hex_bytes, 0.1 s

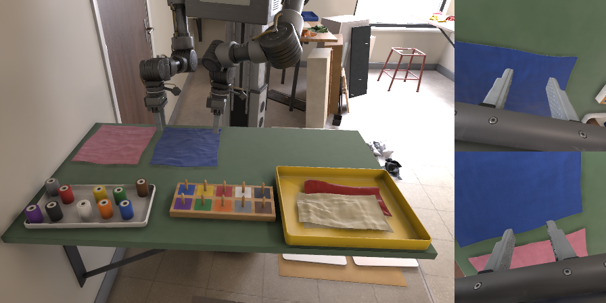R -246 567 1028, 8 98 -16, -6 -16 -99, 47. L -34 567 1014, -10 98 -16, -6 -17 -98, 50. Base. Camera 664, 1 55 83, 100 -1 0

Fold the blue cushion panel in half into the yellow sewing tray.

7F27EF80881280D7EC9207F77D980A80C7FF7E58BC800800800
